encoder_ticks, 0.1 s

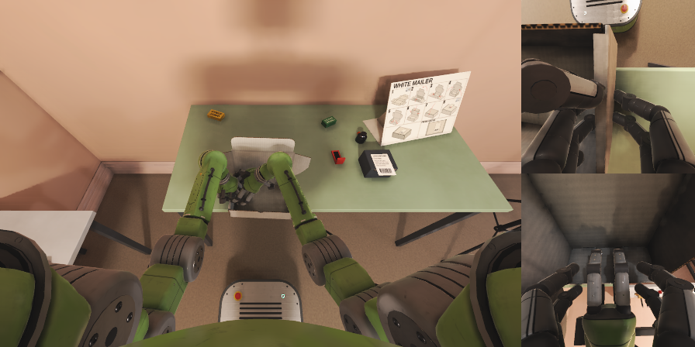R joints -18 -2 38 59 66 -97 -131, 492 96 81, 3 63 -77, -100 5 0, 82, tips 18 -49 147, 18 49 147, -18 49 147, -18 -49 146. L joints -6 -12 59 40 43 -105 -54, 493 115 23, 0 -17 -99, 4 98 -17, 3, tips 19 13 144, 18 -6 144, -18 -7 144, -18 12 144. Torso joints 764. Base. Head 0 57. Camera 98 0 817, 54 0 -84, 0 -100 0
1839,2023,2475,2725,2800,948,559,82,18,-49,147,18,49,147,-18,49,147,-18,-49,146,1985,1913,2722,2508,2538,848,1433,3,19,13,144,18,-6,144,-18,-7,144,-18,12,144,764,0,0,2048,2048,2699

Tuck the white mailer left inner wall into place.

1832,2024,2466,2720,2780,959,556,82,18,-48,147,18,49,146,-18,49,148,-18,-50,147,1985,1920,2715,2502,2538,853,1431,0,19,-11,130,18,28,119,-18,28,119,-18,-23,122,762,0,0,2048,2048,2699
